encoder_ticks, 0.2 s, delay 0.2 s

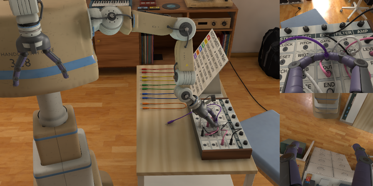R joints 142 -12 -95 79 -83 52 92, 284 11 1239, 0 0 -100, 0 100 0, 126, tips 0 -74 146, 0 74 147. L joints 38 82 -108 91 -7 -52 -110, 191 714 812, 21 68 -70, 95 -31 -1, 5, tips 0 11 130, 0 -10 131. Torso joints 580. Base. Camera 1145 78 1732, -79 22 -57, 28 96 -2
3661,1913,968,2951,1099,2643,3096,126,0,-74,146,0,74,147,2480,2983,824,3088,1972,1462,796,5,0,11,130,0,-10,131,580,0,0,2048

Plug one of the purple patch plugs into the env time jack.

3661,1913,967,2950,1099,2643,3095,126,0,-74,146,0,74,147,2408,2997,722,3054,2336,1582,518,0,0,-8,115,0,19,107,580,0,0,2048
